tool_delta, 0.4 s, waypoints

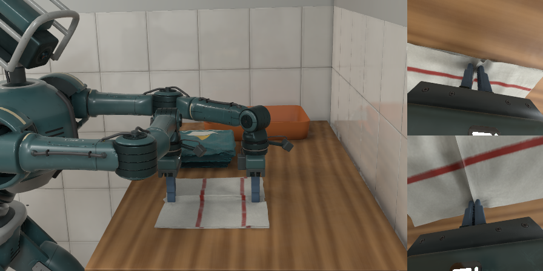R -102 550 1371, 0 100 -1, -7 -1 -100, 2. L 118 549 1357, 0 100 0, -7 0 -100, 12. Base. Camera 564, -1 27 96, 100 3 0

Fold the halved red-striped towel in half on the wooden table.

R498500502500499500511 L499500503500499500501 B500500500
